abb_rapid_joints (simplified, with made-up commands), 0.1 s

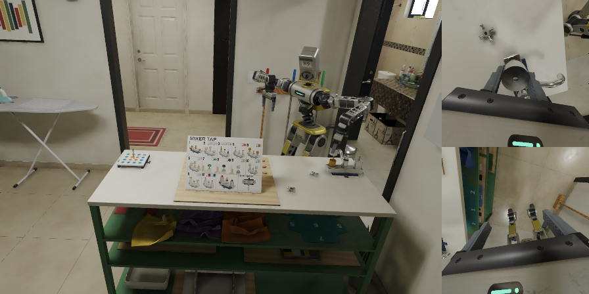R joints 108 13 -86 90 107 -97 79, 404 7 263, 0 0 -100, 0 -100 0, 110. L joints 46 106 -55 88 109 -81 -75, 294 584 155, 7 -11 -99, -85 -52 0, 49. Torso joints 443. Base. Camera 1630 1687 927, -40 -80 -44, -90 44 3
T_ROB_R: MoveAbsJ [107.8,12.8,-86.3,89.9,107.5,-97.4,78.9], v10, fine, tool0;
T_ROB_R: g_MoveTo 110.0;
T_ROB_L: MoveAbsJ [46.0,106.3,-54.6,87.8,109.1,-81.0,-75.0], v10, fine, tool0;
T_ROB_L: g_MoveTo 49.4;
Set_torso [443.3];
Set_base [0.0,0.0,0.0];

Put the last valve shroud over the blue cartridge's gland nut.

T_ROB_L: MoveAbsJ [45.3,106.0,-58.2,87.0,109.5,-77.3,-76.8], v150, fine, tool0;
T_ROB_L: g_MoveTo 40.4;
